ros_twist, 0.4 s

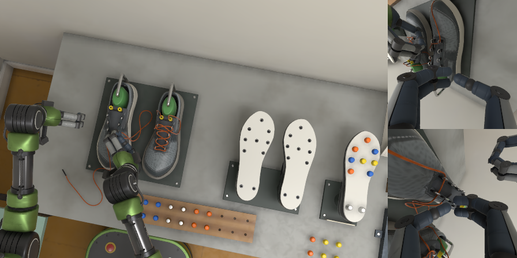R 600 78 112, 74 50 -45, 17 51 84, 3, tips 0 -11 129, 12 10 131, -12 10 131. L 624 197 144, 17 -58 -80, 18 81 -55, 3, tips 0 11 129, 12 -9 130, -12 -9 130. Base. Camera 489 -206 1452, 13 4 -99, 19 -98 -1

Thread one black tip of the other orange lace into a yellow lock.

right_twist: {linear: {x: 0.001, y: 0.008, z: 0.003}, angular: {x: -1.13, y: -0.51, z: 0.98}}
right_gripper: {position: 0.003}
right_thumb: {thumb_x: 0.000, thumb_y: 0.000, thumb_z: 0.000}
right_index: {index_x: 0.000, index_y: 0.000, index_z: 0.000}
right_middle: {middle_x: 0.000, middle_y: 0.000, middle_z: 0.000}
left_twist: {linear: {x: 0.000, y: 0.000, z: 0.000}, angular: {x: 0.00, y: 0.00, z: 0.00}}
left_gripper: {position: 0.003}
left_thumb: {thumb_x: 0.000, thumb_y: 0.000, thumb_z: 0.000}
left_index: {index_x: 0.000, index_y: 0.000, index_z: 0.000}
left_middle: {middle_x: 0.000, middle_y: 0.000, middle_z: 0.000}
cmd_vel: {linear: {x: 0.000, y: 0.000}, angular: {z: 0.000}}
